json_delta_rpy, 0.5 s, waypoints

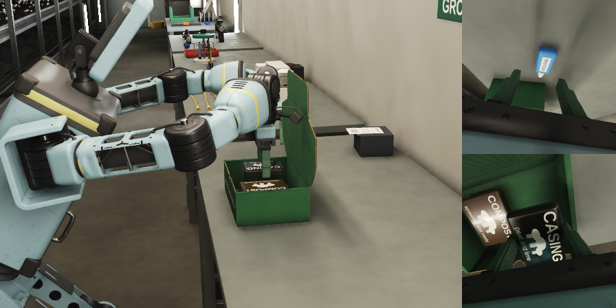R 581 -134 129, 1 1 -100, -4 -100 -1, 70. L 666 244 92, -7 -51 -86, 99 -17 2, 60. Base. Camera 324 -1671 635, 11 95 -29, 99 -12 -3

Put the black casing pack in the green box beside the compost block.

{"right": {"position": {"x": 18.6, "y": 15.6, "z": -90.9}, "rotation": {"roll": 0.0, "pitch": -0.2, "yaw": 0.5}, "grip": 0.60}, "left": {"position": {"x": 8.1, "y": -3.2, "z": -2.9}, "rotation": {"roll": -1.0, "pitch": 1.2, "yaw": 2.9}}, "base": {"forward": 0.7, "left": -0.2, "turn_left": 0.0}}
